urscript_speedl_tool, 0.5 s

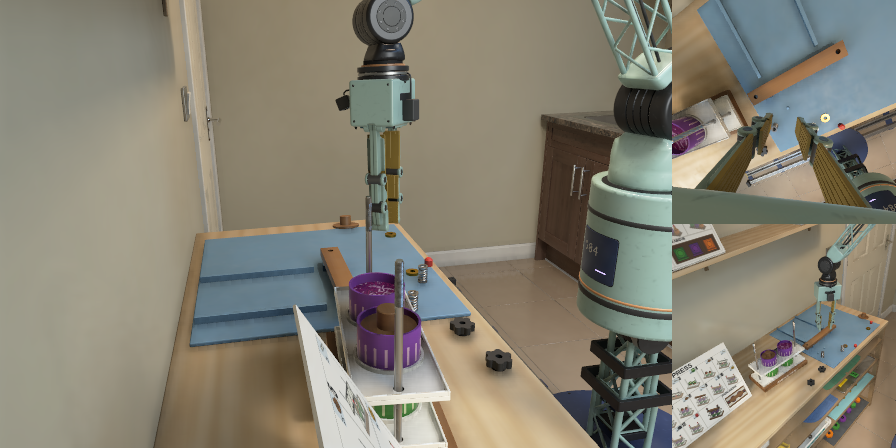R 82 309 971, 1 100 -8, 44 6 90, 47. Camera 486, -1 32 95, 100 3 0

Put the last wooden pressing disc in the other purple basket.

speedl(in_tool([0.136, 0.193, 0.027, 0.04, -0.04, -0.01]), a=5)
rq_move(186)
